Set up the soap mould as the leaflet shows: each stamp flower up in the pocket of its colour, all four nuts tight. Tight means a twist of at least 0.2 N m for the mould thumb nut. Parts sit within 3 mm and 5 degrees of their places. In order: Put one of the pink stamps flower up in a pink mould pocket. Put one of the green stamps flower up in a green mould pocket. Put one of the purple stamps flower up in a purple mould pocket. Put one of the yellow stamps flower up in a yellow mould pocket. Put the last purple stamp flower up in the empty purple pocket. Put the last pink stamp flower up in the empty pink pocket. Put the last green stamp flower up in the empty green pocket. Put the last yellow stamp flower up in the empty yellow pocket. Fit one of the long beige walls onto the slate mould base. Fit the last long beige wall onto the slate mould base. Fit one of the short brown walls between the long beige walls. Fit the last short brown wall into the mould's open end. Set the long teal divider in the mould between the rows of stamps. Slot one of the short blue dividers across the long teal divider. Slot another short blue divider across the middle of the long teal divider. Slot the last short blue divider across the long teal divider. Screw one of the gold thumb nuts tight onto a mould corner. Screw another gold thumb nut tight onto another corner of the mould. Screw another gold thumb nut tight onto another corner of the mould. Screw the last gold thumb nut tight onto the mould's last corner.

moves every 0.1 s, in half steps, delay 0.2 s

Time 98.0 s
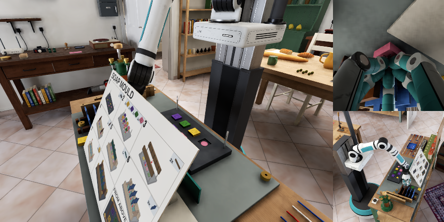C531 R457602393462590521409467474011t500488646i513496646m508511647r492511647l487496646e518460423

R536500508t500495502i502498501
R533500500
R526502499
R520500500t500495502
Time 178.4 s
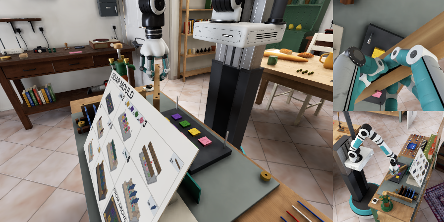C531 R491562409502600501600498505018t500489638i510488639m509518643r493519642l489489640e534419450

R515518425498466496500
R515518425498466496500l519527478
R515518432499468498500r506464475
R514518439497472499500r505464475
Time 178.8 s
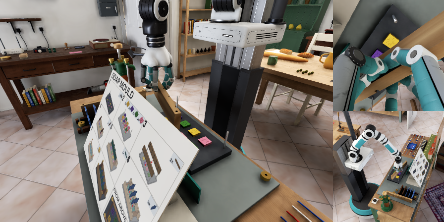C531 R494567389503600503594496534018t500489638i510488639m509518643r493519642l489489640e533427439

R510514454497480497500m492466476
R507508471499488498500m493466476l519528477
R503502488
R503498497497498499500
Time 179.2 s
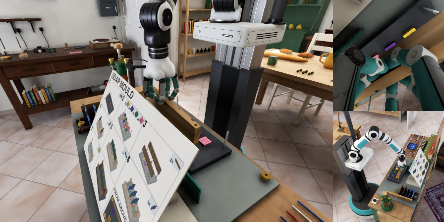C531 R496571378504600503587495549018t500489638i510488639m509518643r493519642l489489640e533432432

R501496502i478517480r505464474
hold
Rr504463474
hold
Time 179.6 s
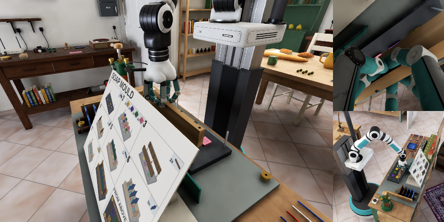C531 R496571378504600502587495550018t500489638i510488639m509518643r493519642l489489640e533433432

R500502504497506499500i478517479
R500510509494512496500l518529477
R500510509491512495500m494466476
hold
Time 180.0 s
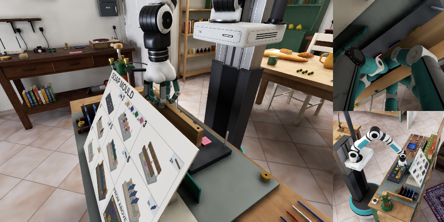C531 R496573378506600500589495546018t500489638i510488639m509518643r493519642l489489640e532433432

Rr503463474
R501496502
hold
hold
Rr503462474l518530477
